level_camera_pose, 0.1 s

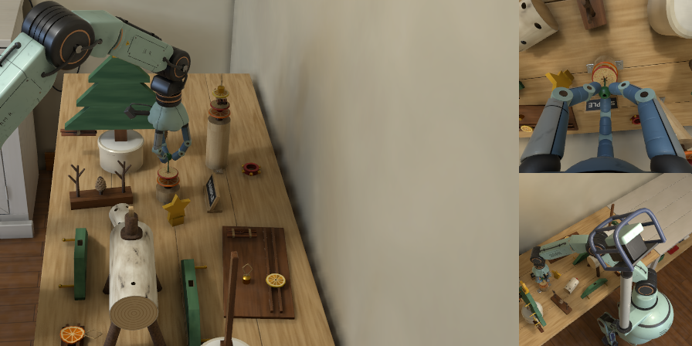R -140 1020 1534, 1 100 1, 46 -1 89, 15, tips 0 -16 146, 12 7 146, -14 8 146. Base. Camera 1147, 5 57 82, 100 -8 0
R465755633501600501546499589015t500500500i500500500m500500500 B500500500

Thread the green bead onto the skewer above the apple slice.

R465756633501600501546499589000t500509496i491493495m511494495
